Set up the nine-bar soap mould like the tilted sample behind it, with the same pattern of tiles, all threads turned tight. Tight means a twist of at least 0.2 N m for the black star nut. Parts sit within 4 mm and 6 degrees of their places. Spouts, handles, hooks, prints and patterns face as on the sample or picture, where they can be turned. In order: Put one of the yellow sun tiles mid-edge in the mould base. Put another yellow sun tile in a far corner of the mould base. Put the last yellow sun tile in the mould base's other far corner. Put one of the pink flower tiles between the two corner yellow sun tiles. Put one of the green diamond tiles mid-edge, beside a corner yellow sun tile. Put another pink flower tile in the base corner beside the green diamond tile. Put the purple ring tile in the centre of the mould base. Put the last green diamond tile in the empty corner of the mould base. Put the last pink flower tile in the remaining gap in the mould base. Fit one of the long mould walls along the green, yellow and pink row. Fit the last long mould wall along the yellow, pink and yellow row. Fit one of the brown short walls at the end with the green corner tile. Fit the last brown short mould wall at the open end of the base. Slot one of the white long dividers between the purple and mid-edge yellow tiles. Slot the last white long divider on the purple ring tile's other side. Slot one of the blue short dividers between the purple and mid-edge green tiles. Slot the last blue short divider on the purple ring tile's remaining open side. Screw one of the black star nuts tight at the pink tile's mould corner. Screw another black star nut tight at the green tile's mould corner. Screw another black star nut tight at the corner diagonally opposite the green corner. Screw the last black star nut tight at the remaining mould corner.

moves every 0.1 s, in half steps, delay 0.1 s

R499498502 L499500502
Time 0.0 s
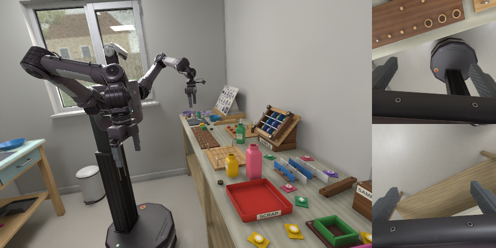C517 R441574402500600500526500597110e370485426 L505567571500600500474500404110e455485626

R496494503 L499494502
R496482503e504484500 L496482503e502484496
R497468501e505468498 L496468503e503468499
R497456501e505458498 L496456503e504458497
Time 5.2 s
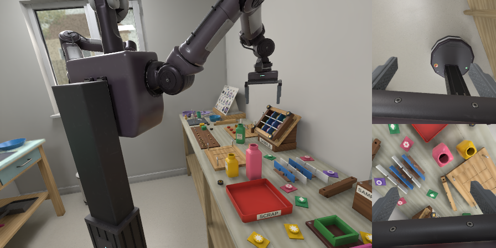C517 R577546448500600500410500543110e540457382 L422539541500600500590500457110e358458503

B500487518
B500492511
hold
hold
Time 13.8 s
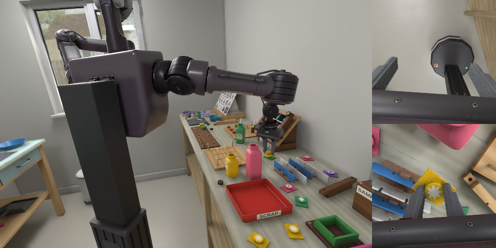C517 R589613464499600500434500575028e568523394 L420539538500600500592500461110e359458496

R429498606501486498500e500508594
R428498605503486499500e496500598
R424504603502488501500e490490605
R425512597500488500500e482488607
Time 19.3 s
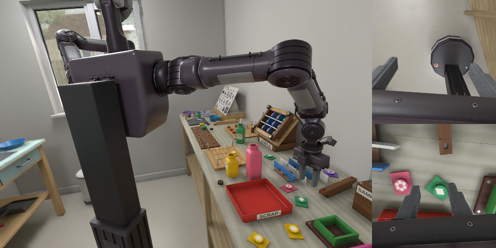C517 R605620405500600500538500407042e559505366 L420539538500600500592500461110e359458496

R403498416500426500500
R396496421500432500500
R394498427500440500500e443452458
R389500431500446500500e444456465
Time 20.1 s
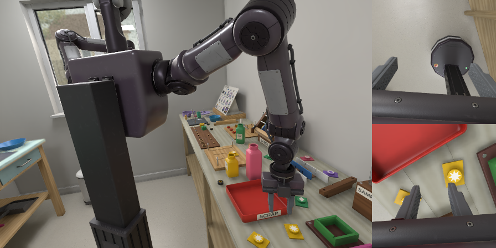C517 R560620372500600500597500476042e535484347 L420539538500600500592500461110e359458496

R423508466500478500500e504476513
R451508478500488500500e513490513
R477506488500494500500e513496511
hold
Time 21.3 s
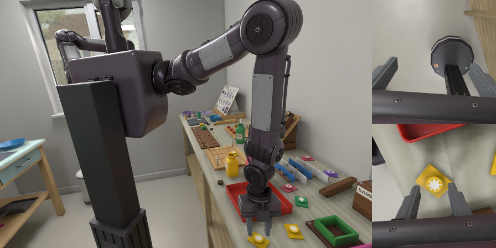C517 R543632364500600500600500494042e542487351 L420539538500600500592500461110e359458496

R496514498e519514512
hold
hold
hold
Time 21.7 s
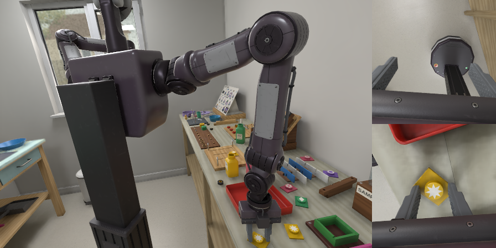C517 R543636364500600500600500494042e545491353 L420539538500600500592500461110e359458496

R498500499502500501481
hold
hold
hold
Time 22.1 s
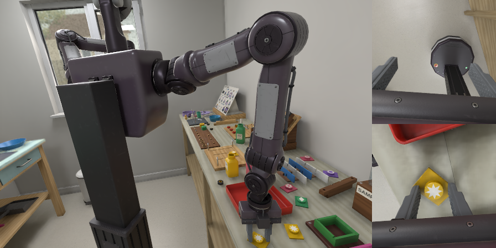C517 R543636364500600500600500494042e546491353 L420540538500600500592500461110e359458496

hold
hold
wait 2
R498476499
R498454499
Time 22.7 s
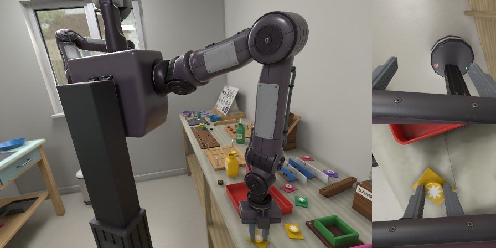C517 R543636364500600500600500494027e545491353 L420539538500600500592500461110e359458496

R499434497
R504426504500502500500e453434492
R531432522500510500500e462448499
R559448543500518500500e481472502
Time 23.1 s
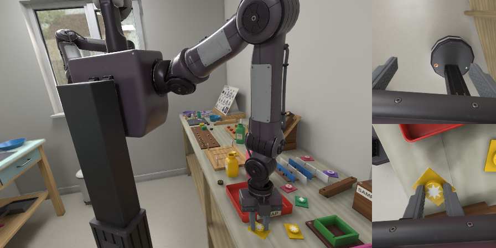C517 R543623365500600500600500493027e538479351 L420540538500600500592500461110e359458496

R580464560500526500500e504498504
R592476571500534500500e521518506
R594486576500538500500e534534508
R592490580500542500500e543546512
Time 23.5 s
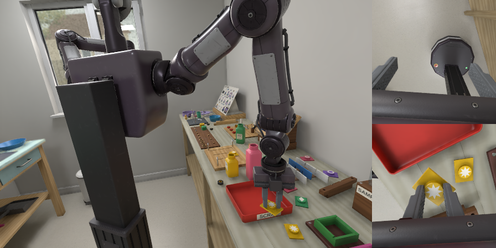C517 R560614377500600500597501474027e537477352 L420540539500600500592500461110e359458496

R589494582500546500500
R583496584499552497500
R578498590499558497500
R573498595501562498500
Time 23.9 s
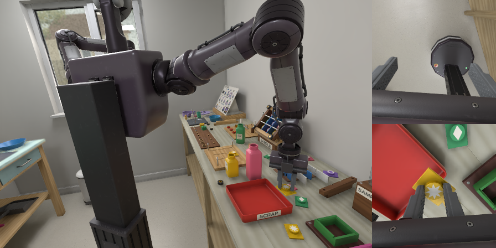C517 R580613395499600500582501442027e548488356 L420539538500600500592500461110e359458496

R567500598500568500500
R560500599498572499500
R549498598499574497500
R538496595501576498500
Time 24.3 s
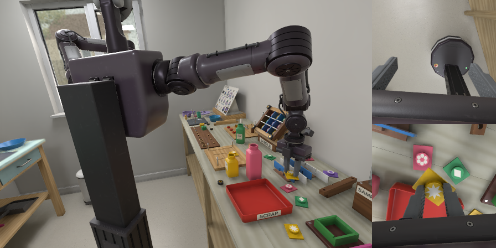C517 R595613417499600500543500410027e559500368 L421540538500600500592500461110e359458496

R525498593501576498500
R515498590500574500500
R505498589500574500500
R496498588498576499500
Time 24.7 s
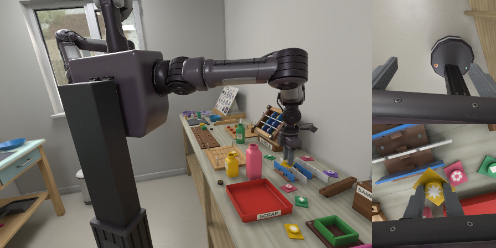C517 R602613438500600500488500401027e566510382 L420539538500600500592500461110e359458496

R485498589499576497500e515528572
R476498589501574498500
R467496589501574498500
R455498585500576500500
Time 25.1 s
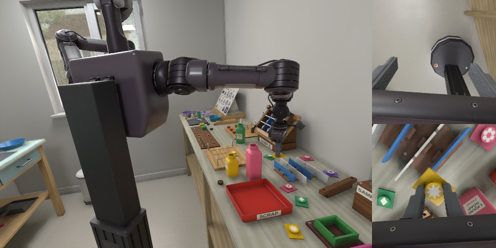C517 R600613458500600500436500423027e569516396 L420540539500600500592500461110e359458496

R443498588500576500500
R431498589500576500500
R420498588500572500500
R414498587500568500500
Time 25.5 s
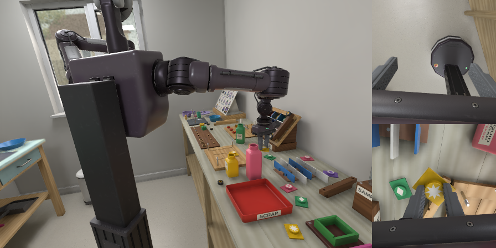C517 R588613478500600500405500470027e569522410 L420539538500600500592500461110e359458495

R407498583500564500500e485506580
R403498577500558500500e483490579
R401498573500552500500e479488579
R397500567500548500500e473490581
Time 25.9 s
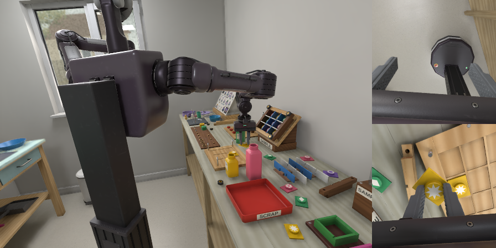C517 R569613496500600500402500518027e566524426 L420539539500600500592500461110e359458495

R395500564500544500500e468490578
R394500561502538501500e462498575
R399504555502532501500e457510572
R412510546500526500500
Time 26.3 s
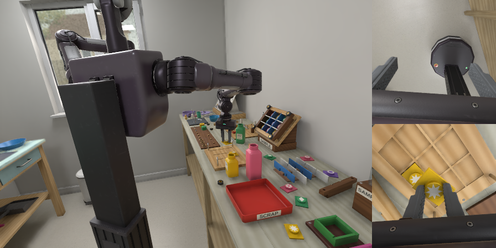C517 R546613511500600500413500549027e559522442 L420540539500600500592500461110e359458495

R441524529500518500500
R469538513
R488544501
R499538497502502501500
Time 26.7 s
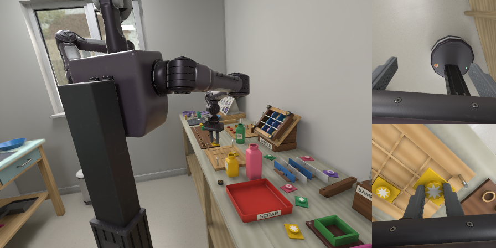C517 R532619519500600499420500560027e552526452 L420540539500600500592500461110e359458495

R502522496
hold
hold
hold
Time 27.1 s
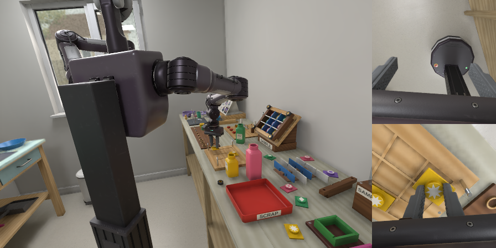C517 R532625519499600500421500561027e551529452 L420540539500600500592500461110e359458495

R499498497
hold
hold
R500498496
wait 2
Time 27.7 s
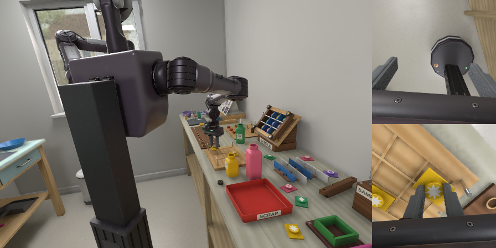C517 R532624519500600500421500561027e551529452 L420540539500600500592500461110e359458495

hold
R501506498501500498500
R501516498
R499522497
R501524498
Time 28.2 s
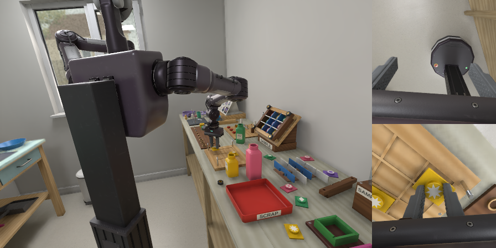C517 R532626518500600500421500561027e550530452 L420540539500600500592500461110e359458495

R501524498
R499522497
R499512497
hold
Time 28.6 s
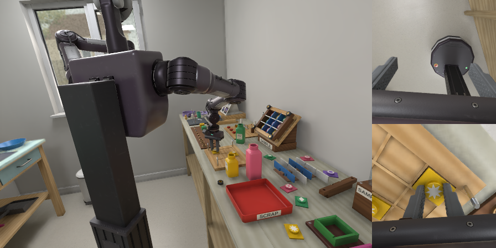C517 R532632519500600500421500561027e549532453 L420540539500600500592500461110e359458495

hold
R499500497500500500514
hold
hold
hold
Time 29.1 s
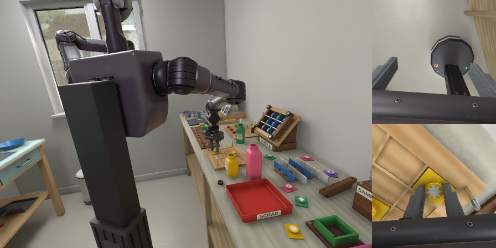C517 R532632519500600500421500561030e548533453 L420540539500600500592500461110e359458495

hold
hold
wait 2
R502476496
R500450496
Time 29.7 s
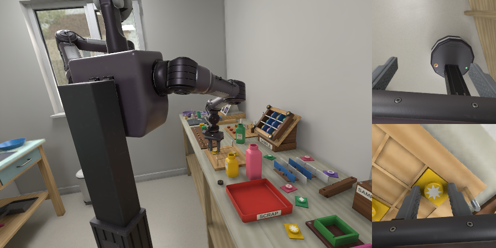C517 R532632519500600500421500561042e548533453 L420540539500600500592500461110e359458495

R498420490500498500500e520460496
R498402477500496500500e530450486
R500404446500492500500e542452461
R498420414500486500500e549460437
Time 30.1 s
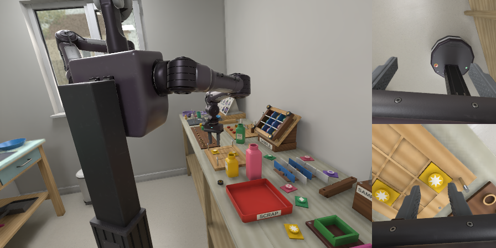C517 R532617517501600500420500560042e554525450 L420540539500600500592500461110e359458495

R501446391500482500500
R503470377497478501500
R506488371497474501500
R510496373499470502500
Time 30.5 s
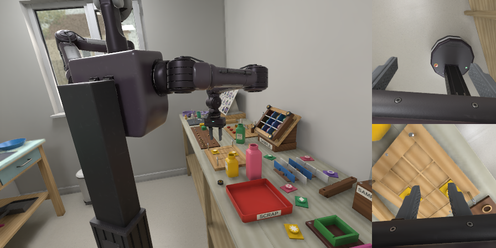C517 R532604495501600501413501549042e565518431 L420540538500600500592500461110e358458495

R512500374499468502500
R514500373498468499500
R519500373498466499500
R522500375499466502500
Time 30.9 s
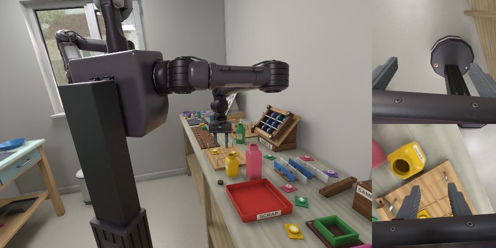C517 R535604467501600500404501527042e570516406 L420540538500600500592500461110e359458496

R526500377499466502500
R529498378500464500500
R534498378500464500500e439454367
R536498379498464499500e424456375
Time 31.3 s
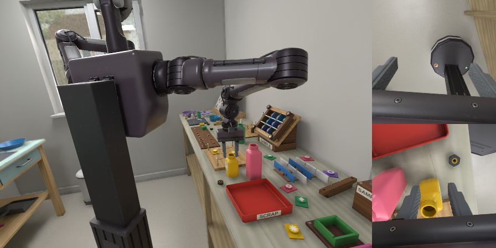C517 R541604440500600501400500500042e564507375 L420539538500600500592500461110e359458496

R539498381500464500500e411454391
R543498383500466500500e407450409
R547500383500466500500e410452430
R549500384500468500500e417456447
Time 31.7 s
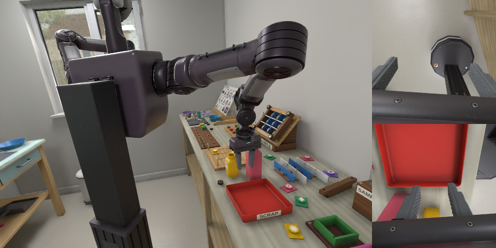C517 R550604414500600500403500475042e544497350 L420539538500600500592500461110e359458496

R553500385498470499500e431462463
R555504389499470497500e448470479
R558518393501474498500e472482493
R557534399500478500500e497494501
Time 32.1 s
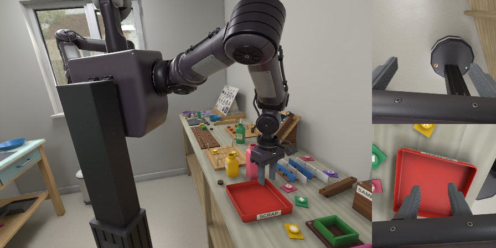C517 R562604390500600500412500453042e529488342 L420540538500600500592500461110e359458496

R547556419500482500500e520516505
R533570443500488500500
R518564469
R506546487499498497500
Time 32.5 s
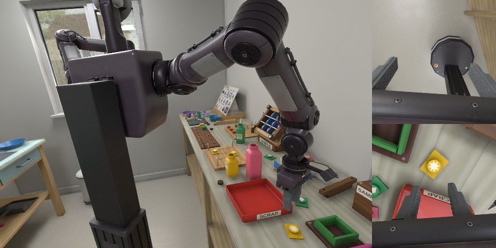C517 R573616372499600501419500442042e532490343 L420539538500600500592500461110e359458496

R499522497
hold
hold
hold
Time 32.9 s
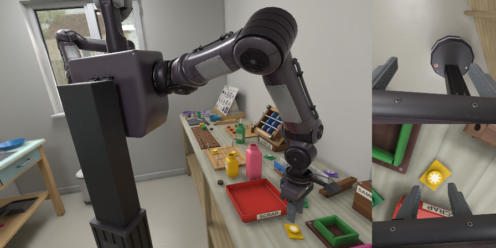C517 R574622370500600500419500441042e535493344 L420540538500600500592500461110e359458496

hold
hold
R497498501
R496498503
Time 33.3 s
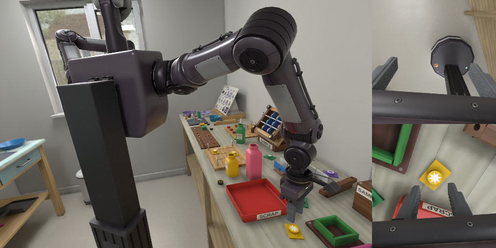C517 R574622370501600500419501441042e535493344 L420539538500600500592500461110e359458496

hold
hold
hold
hold
R497516496
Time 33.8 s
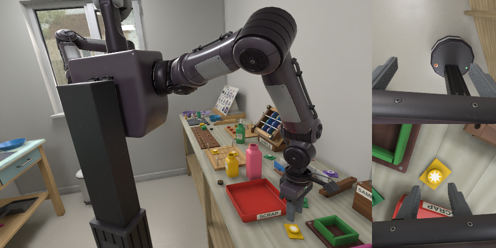C517 R574622371501600500419501441042e535493344 L420540538500600500592500461110e359458496

R498534495
R498546495
R497550496e525536513
R498542499500500500500
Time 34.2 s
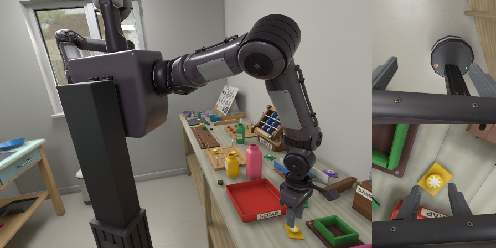C517 R574629370500600500419500441042e539497346 L420539538500600500592500461110e359458496

R498530499
R496514498
hold
hold
